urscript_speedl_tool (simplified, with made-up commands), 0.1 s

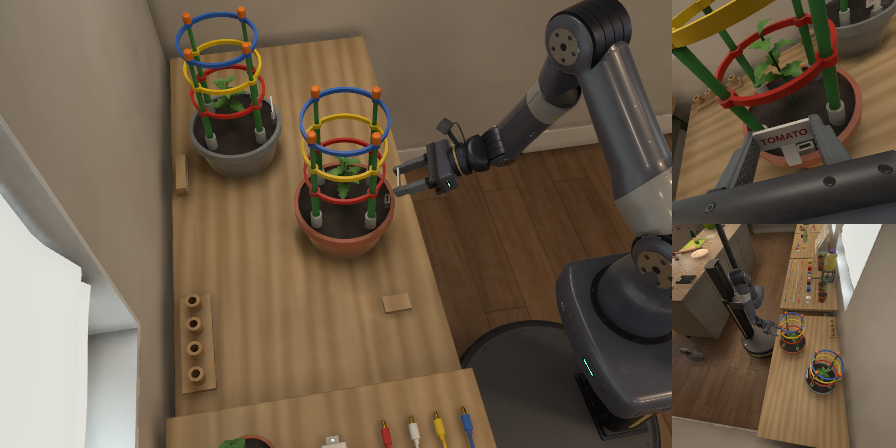R 127 1016 799, -88 47 -2, 4 11 99, 55. Base. Camera 1213, -1 83 56, 100 1 0

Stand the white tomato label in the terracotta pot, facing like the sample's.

speedl(in_tool([-0.003, 0.013, 0.038, 0.00, 0.00, 0.00]), a=5)
rq_move(151)
set_base([0.000, 0.000, 0.00])
